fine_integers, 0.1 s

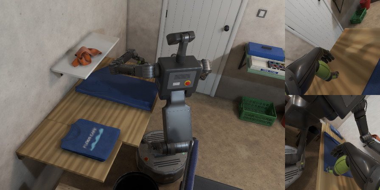R 315 -15 68, -22 32 -92, -66 64 39, 41, tips 15 19 125, 21 75 126, 4 75 125, -13 75 122, -28 77 109. L 536 146 69, 3 -3 -100, -53 85 -4, 44, tips 15 -17 124, 21 -76 125, 4 -77 126, -13 -77 121, -28 -79 109. Base. Camera -1285 633 1327, 73 -21 -65, -22 -97 7
31458,-1507,6826,11502,-27722,-6010,4094,1492,1892,12455,2086,7471,12562,410,7501,12537,-1260,7520,12183,-2784,7673,10903,53625,14633,6881,-8550,30033,-638,4443,1485,-1709,12446,2067,-7639,12544,399,-7664,12555,-1265,-7689,12132,-2781,-7928,10899,0,0,0

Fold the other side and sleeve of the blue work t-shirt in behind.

31983,567,7866,12738,-27607,-4237,4066,1504,1872,12456,2083,7475,12559,413,7505,12533,-1258,7524,12180,-2779,7640,10903,53617,14646,6882,-8536,30045,-644,4418,1497,-1686,12447,2064,-7650,12543,402,-7642,12551,-1262,-7706,12135,-2701,-7973,10894,-3,1,0
